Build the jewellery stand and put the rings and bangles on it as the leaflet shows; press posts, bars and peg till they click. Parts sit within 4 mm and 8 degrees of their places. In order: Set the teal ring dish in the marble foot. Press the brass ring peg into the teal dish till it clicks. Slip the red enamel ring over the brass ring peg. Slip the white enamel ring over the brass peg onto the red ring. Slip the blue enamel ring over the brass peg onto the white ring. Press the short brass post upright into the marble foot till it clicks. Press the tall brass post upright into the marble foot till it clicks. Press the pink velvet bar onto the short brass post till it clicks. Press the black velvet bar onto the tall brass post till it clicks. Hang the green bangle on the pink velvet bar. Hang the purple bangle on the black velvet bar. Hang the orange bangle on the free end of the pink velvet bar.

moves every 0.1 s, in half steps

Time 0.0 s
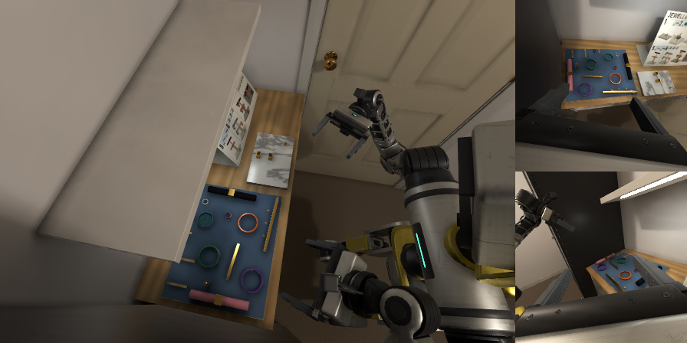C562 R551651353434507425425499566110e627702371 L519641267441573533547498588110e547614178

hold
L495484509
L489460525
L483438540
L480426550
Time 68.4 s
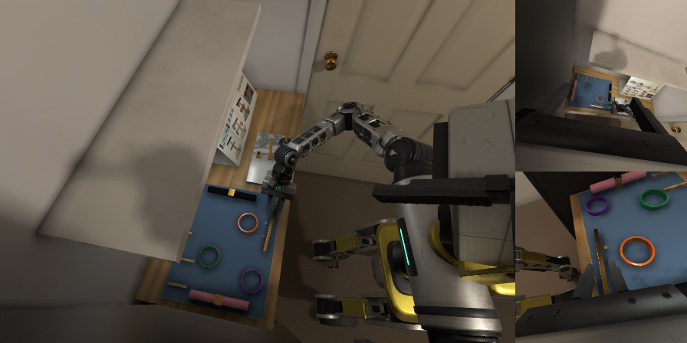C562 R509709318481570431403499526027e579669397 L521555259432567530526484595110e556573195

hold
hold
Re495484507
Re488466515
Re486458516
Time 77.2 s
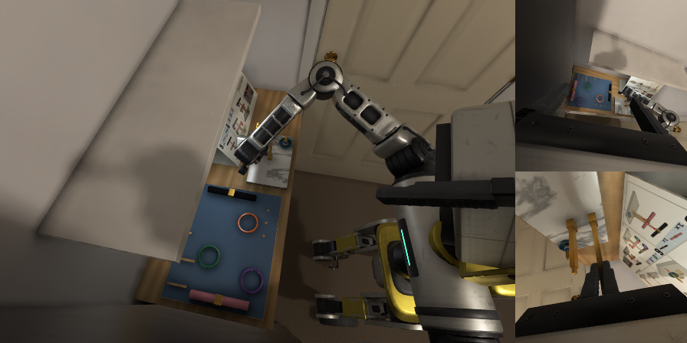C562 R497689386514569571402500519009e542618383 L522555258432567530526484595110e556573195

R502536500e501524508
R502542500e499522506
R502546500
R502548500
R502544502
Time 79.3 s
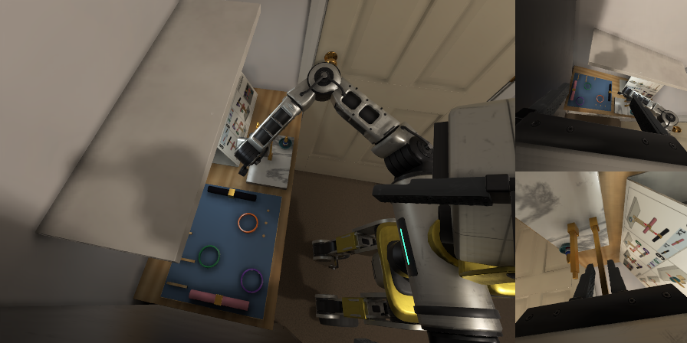C562 R497691386514571569402500519024e542620385 L521555259432567530526484595110e556573195

R495476473498504504532
R489454442495508507500
R484460419490514515500
R482482413485520520500
R482500411483524524500
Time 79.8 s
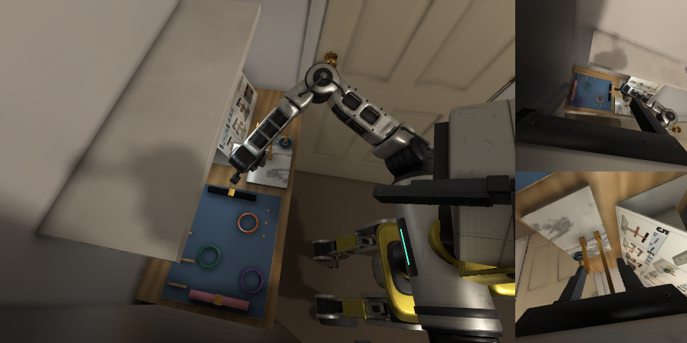C562 R494684369512578562405491531056e539617380 L521555258432567530526484595110e556573195

R482506411481526526500
R483508409481526526500
R481510409483524526500e478500469
R481512409483524526500e478500467
R481512409483524526500e478504467
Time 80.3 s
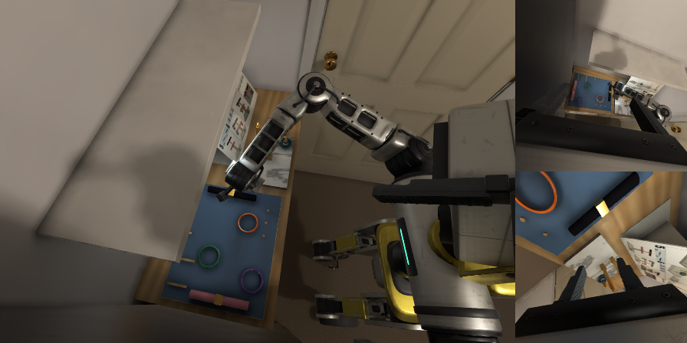C562 R489687344505589546419476554056e533618372 L521555258432567530526484595110e556573195

R481514411483524526500e478508467
R481514411481524526500e480506467
R479514409481526526500
R479514409483526526500
R479514411483524526500
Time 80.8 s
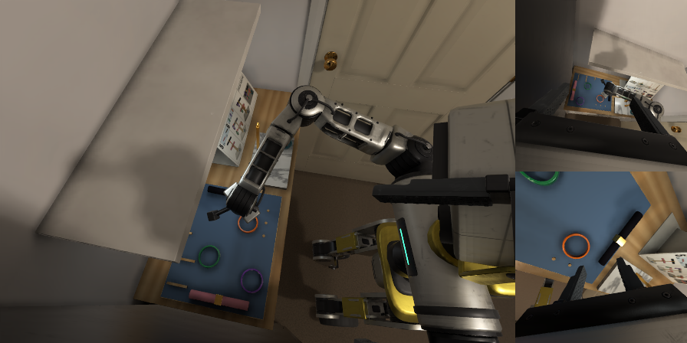C562 R484690323493594533439470573056e527620362 L521555258432567530526484595110e556573195

R480514413483524526500
R478514413481524526500
R479514411481524526500
R479512411483524526500
R479514411483524526500
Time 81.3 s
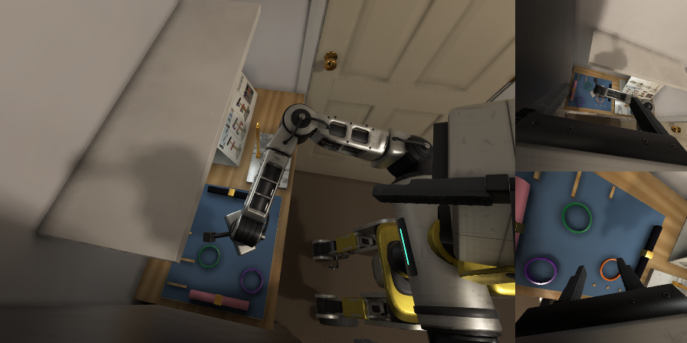C562 R478694297475595520466472590056e523623350 L521555259432567530526484595110e556573195

R478514413483524526500
R476514413483526526500
R478514413481526526500
R478514413481524526500
R478516415483524526500
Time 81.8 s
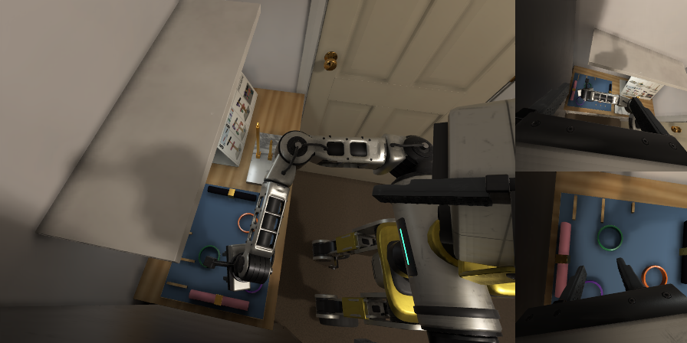C562 R473697276459590513491482598056e520629334 L521555258432567530526484595110e556573195

R476516417483524526500
R476520417483524526500e507522422
R475524422483524526500
R474538445485520520500
R477546473490514515500
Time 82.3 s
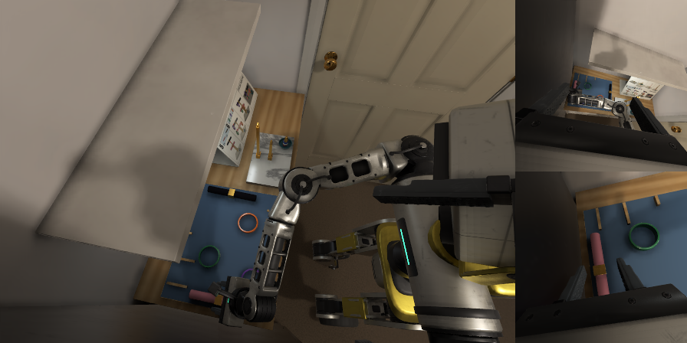C562 R466705255441580511516499599056e522637314 L522555258432567530526484595110e556573195

R485532492495506509500
R494512499
hold
hold
R502526504
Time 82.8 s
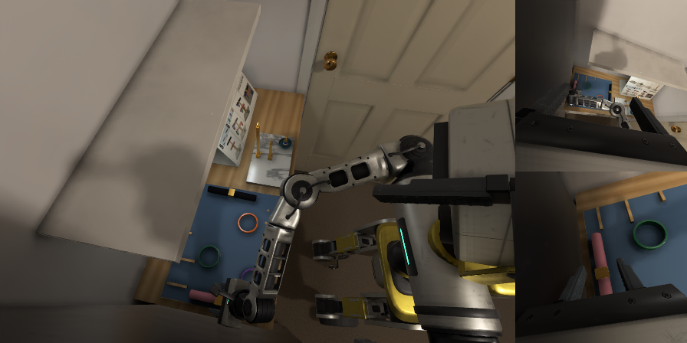C562 R464708254439579510518501598056e523640312 L522555259432567530526484595110e556573195

R503550506
R503554504
R500536502
R500520500
hold
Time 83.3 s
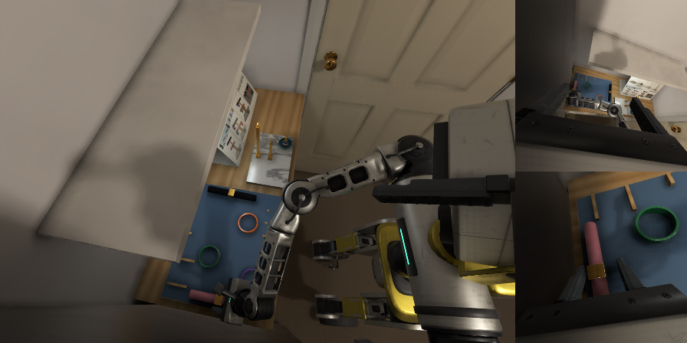C562 R465718255439579510518501598056e524646311 L521555258432567530526484595110e556573195

hold
hold
R500500500500502500460
R500500500500502500460
R502500500500500500462
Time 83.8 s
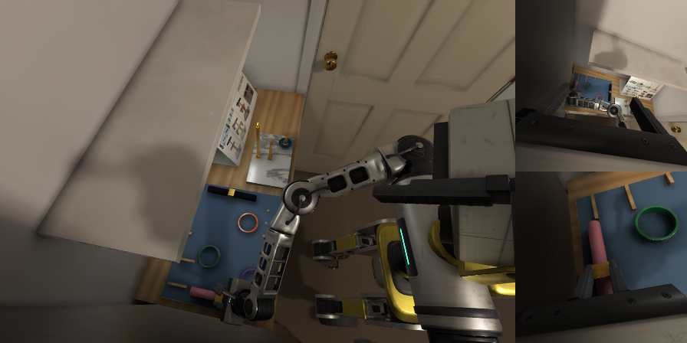C562 R465718255439579511518500598027e524646310 L521555258432567530526484595110e556573195

hold
R500500500
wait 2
R503464506500504500500
R510432517500510500500
R526428549500522500500
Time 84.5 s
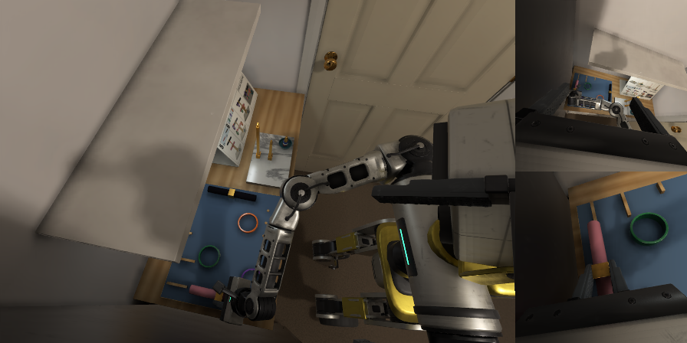C562 R466711257440579512521501598027e522641313 L521555258432567530526484595110e556573195

R543446580500530498500
R551458597500534500500
R552464603502534500500e493460574
R554468603502534500500e498464570
R556470603500536498500e502470571
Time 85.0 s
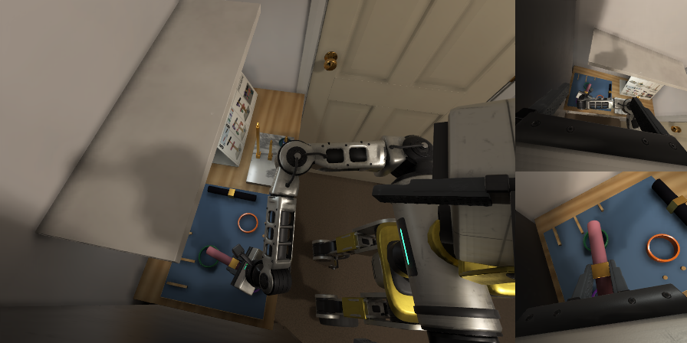C562 R477700278444578527545501589027e520631331 L521555259432567530526484595110e556573195

R556472603500536498500e506476571
R556472603500534498500e509478572
R558474604502534500500e513482572
R558474604502536500500e519480577
R558476604500536498500
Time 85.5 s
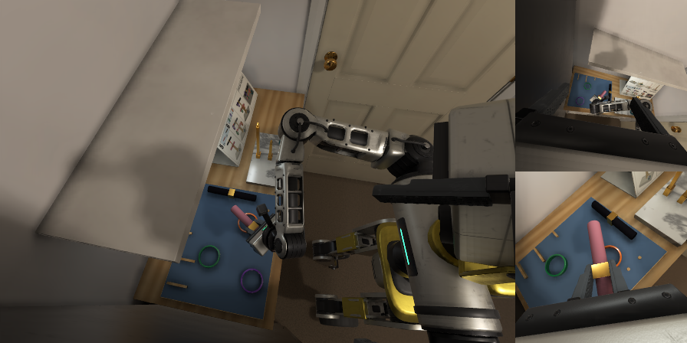C562 R493692308457579544572501569027e522625351 L521555258432567530526484595110e556573195

R558476604500536498500
R558476604502534498500e536464571
R556476601502534500500e542460570
R556476601500536500500e549476574
R556478603500536498500e558488584
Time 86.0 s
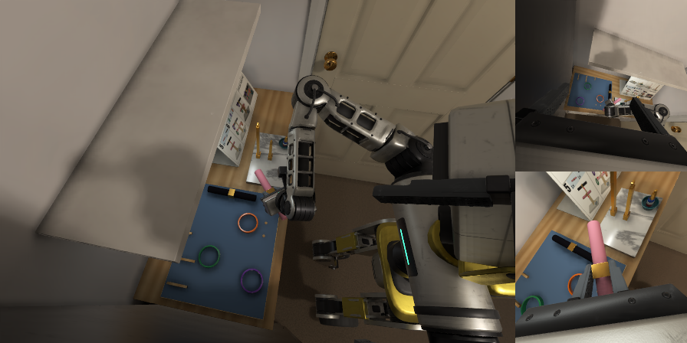C562 R508686335472579555590501544027e533618372 L522555258432567530526484595110e556573195

R554476607500536498500
R552476605502536498500
R548476604502534500500
R544478606502534500500
R531478609500534498500
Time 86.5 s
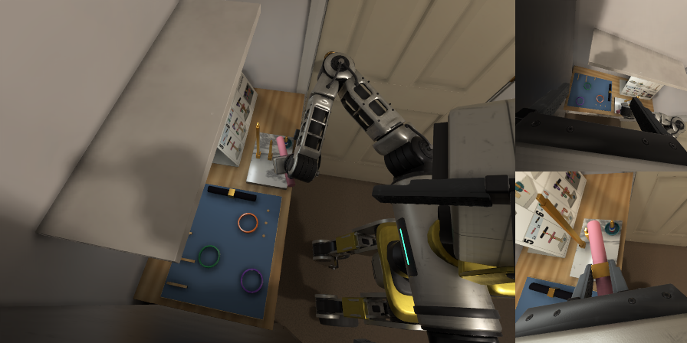C562 R521680362491579561599500514027e554619393 L521555258432567530526484595110e556573195

R515482609500534498500e583514548
R476492596502534500500
R442506578502532500500
R434526548502526500500
R447536524502516500500
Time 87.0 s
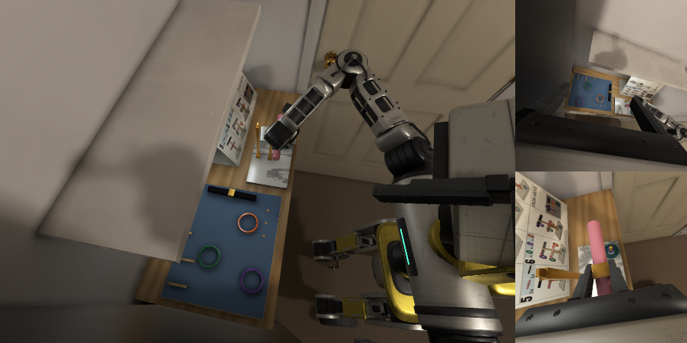C562 R514680385510579561599499484027e561621398 L521555259432567530526484595110e556573195

R469528506502508502500
R488512501500502502500
hold
hold
hold
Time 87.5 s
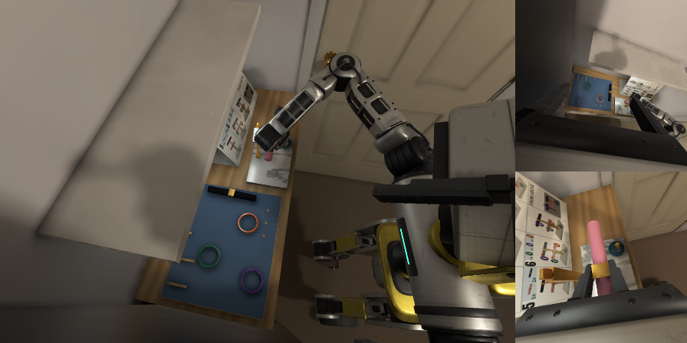C562 R511683386512579561598500481027e558622397 L522555259432567530526484595110e556573195

R496502502
R494504503500498500500
R496508502
R500510500
R500512500
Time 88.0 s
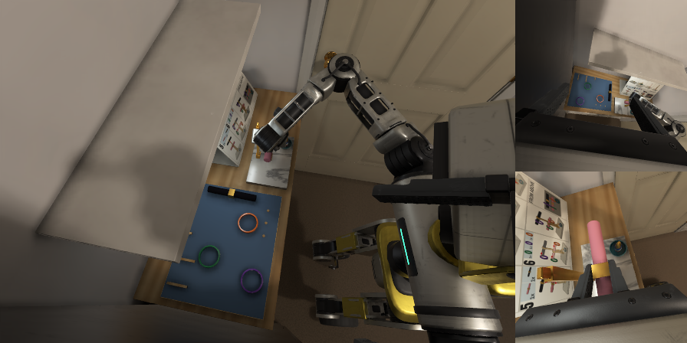C562 R510685386511579561598500482027e558623397 L521555259432567530526484595110e556573195

R500512500
R500512500
R500512500
R500512500
R500510500
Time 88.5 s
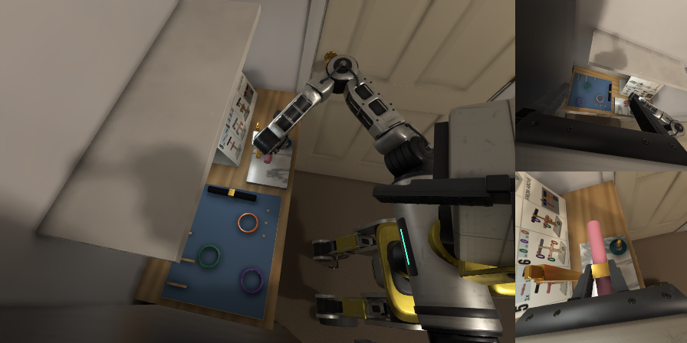C562 R510688386512578561598499482027e557624396 L522555258432567530526484595110e556573195

R500514500
R500518500
R500522500
R500526500
R500530500
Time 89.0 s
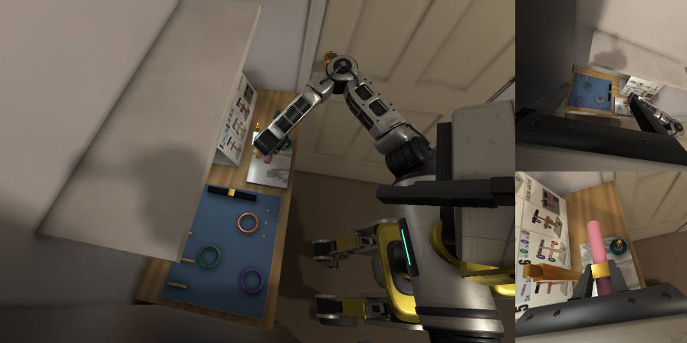C562 R510688386511578562598500482027e556624396 L522555258432567530526484595110e556573195

R498502502500500500500
R498502500498500500500
hold
hold
R498502500
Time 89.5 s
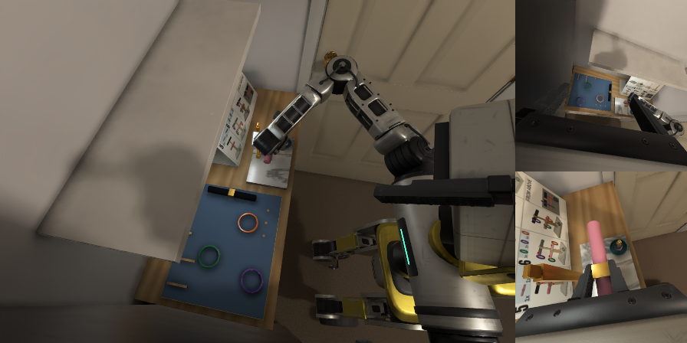C562 R510688386511578562598500481027e556624396 L522555258432567530526484595110e556573195

hold
hold
R500500498498498500500
R500498498
R500496498
hold
hold
R500498500500500500500
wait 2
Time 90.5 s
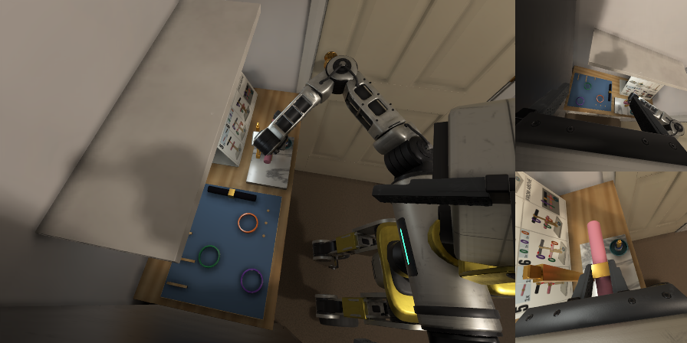C562 R510688386511578561598500482027e557624396 L521555258432567530526484595110e556573195

hold
R500500500
hold
hold
hold
R500500500500500500513
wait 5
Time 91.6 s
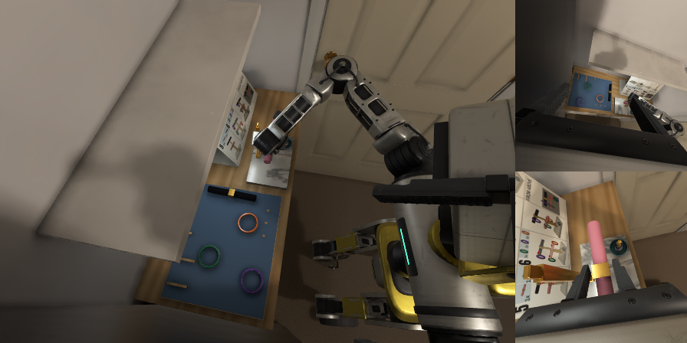C562 R510688386511578561598500482040e557624396 L521555258432567530526484595110e556573195

R498468486500498500500
R491436471500492500503
R485434460502480500500
R483452454504468500500
R480472447504462502500
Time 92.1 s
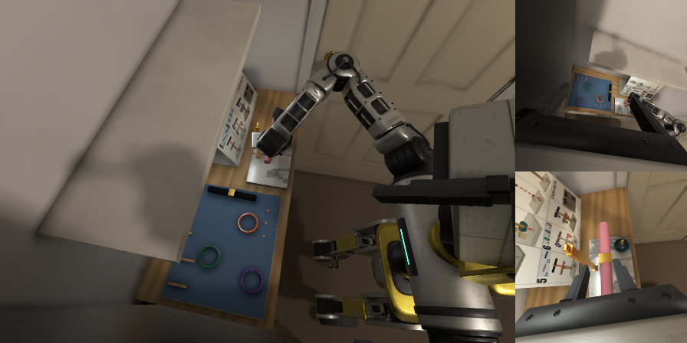C562 R507676379502577563600501495043e555620394 L521555258432567530526484595110e556573195

R477486441502462502500
R475496437502462502500e473484477
R475502437504462500500
R477508437504462500500
R475512437502460502500
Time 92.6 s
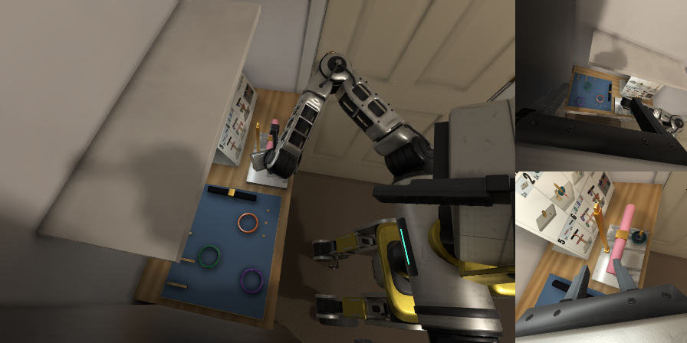C562 R500675360477575562594502534043e548616388 L522555258432567530526484595110e556573195

R473514438502460502500
R471518440502462502500
R467526444502462502500
R460532451502462502500e477504477
R456538462504462502500
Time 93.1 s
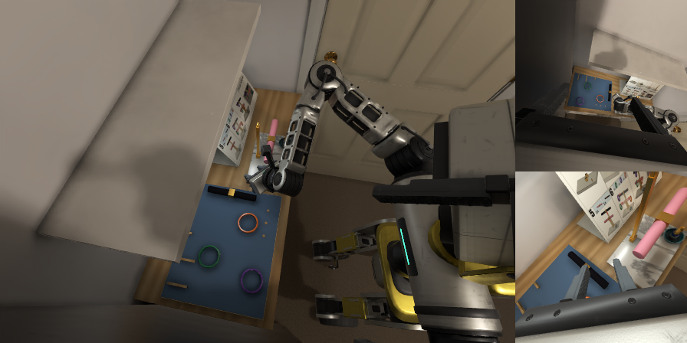C562 R493681347457573552579502562043e541617382 L521555258432567530526484595110e556573195

R453540474504460502500
R453546486502460502500
R452548498502462502500
R453548502502462502500
R455548505502462502500
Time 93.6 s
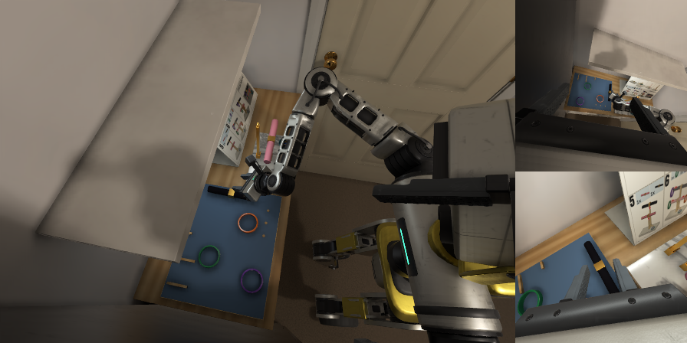C562 R480693343439571536552501585043e540623383 L521555259432567530526484595110e556573195

R457550505502460502500e510518513
R459552503502462502500e512528518
R466554502502468502500e510544515
R473552503502476500500
R484534502502486500500
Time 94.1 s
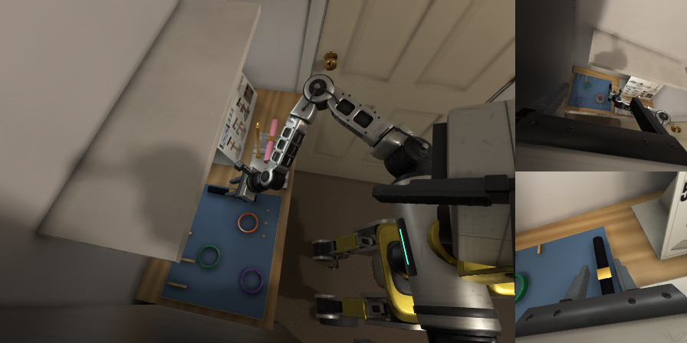C562 R470708344430570516523500597043e542631386 L521555259432567530526484595110e556573195

hold
hold
hold
R502524502
R502546502
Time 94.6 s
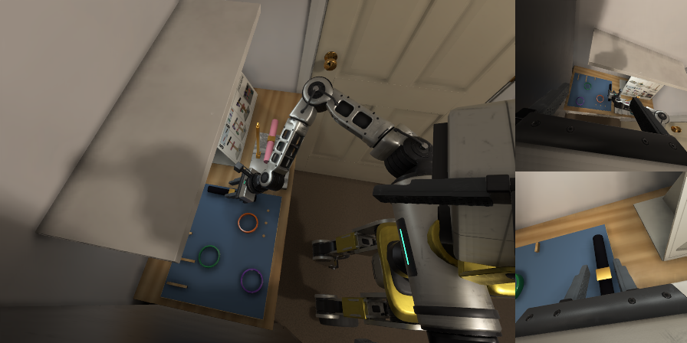C562 R470712344430570516522499598043e542633386 L522555258432567530526484595110e556573195

R502550502
R500534500
R500518498
R500504498498500500500
R500500500
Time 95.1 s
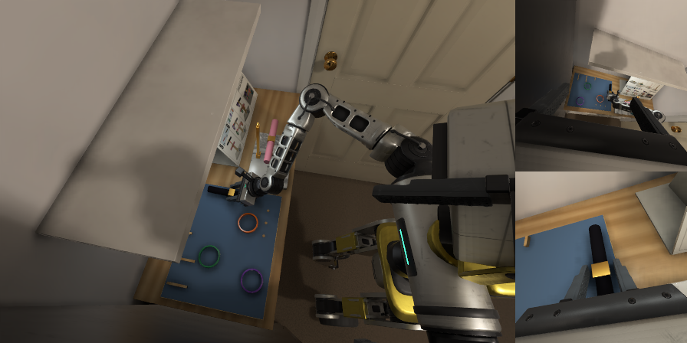C562 R470718344430570515522500598043e541638385 L521555258432567530526484595110e556573195

hold
R500500500500500500460
R500500500500500500460
R500500500500500500462
hold
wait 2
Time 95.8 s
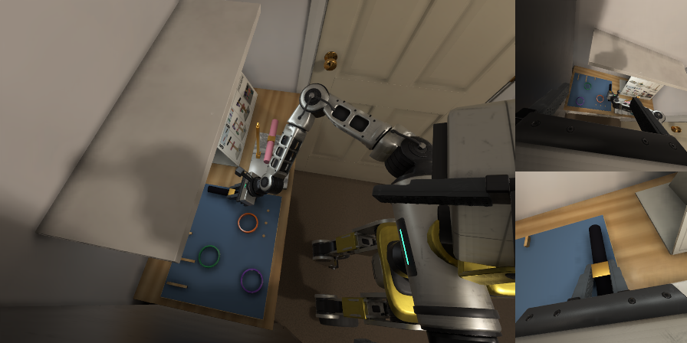C562 R470718344430570515522500598027e541638385 L521555258432567530526484595110e556573195

R502468502500506500500e500476502
R503434506500512500500e505462505
R507418513502522500500e505456505
R512422520502534500500e500464498
R515424524502538502500e500466498
